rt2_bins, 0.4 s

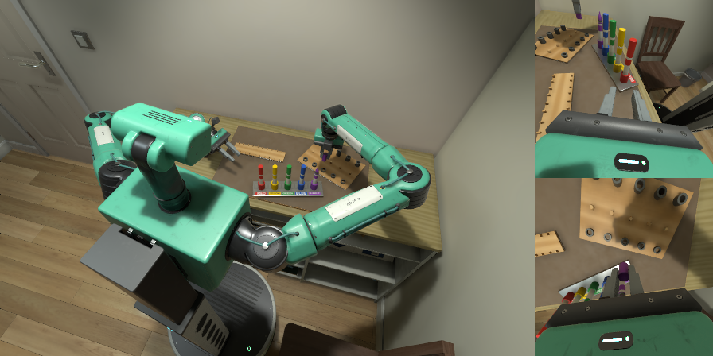R 613 -245 159, 1 0 -100, 18 -98 0, 18. L 466 103 135, -13 -89 -44, -99 15 0, 30. Base. Camera -183 -379 1044, 53 27 -80, 44 -90 -1

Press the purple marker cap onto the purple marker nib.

0 79 131 159 128 129 130 254 128 128 128 128 128 128 186 128 128 128
